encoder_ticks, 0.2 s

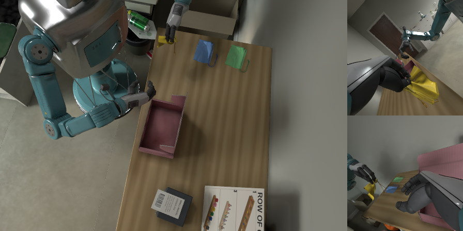R joints 50 30 -18 118 91 -76 47, 444 -54 1013, -46 75 -47, 86 52 0, 31, tips 15 24 124, 21 70 126, 4 71 125. L joints 59 65 -16 138 102 -70 0, 394 169 1033, 14 -27 -95, -41 86 -31, 0, tips 17 -45 122, 23 -56 126, 4 -51 123. Torso joints 200. Base. Camera 751 -344 1919, -14 28 -95, 76 64 8
2621,2392,1840,3393,3080,1182,2579,31,15,24,124,21,70,126,4,71,125,2718,2788,1870,3613,3212,1255,2049,0,17,-45,122,23,-56,126,4,-51,123,200,0,0,2048

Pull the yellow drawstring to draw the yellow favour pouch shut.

2601,2353,1789,3384,3016,1217,2568,31,15,24,124,21,70,126,4,70,126,2699,2732,1846,3617,3106,1340,2094,0,20,-71,107,19,-33,114,5,-43,119,200,0,0,2048
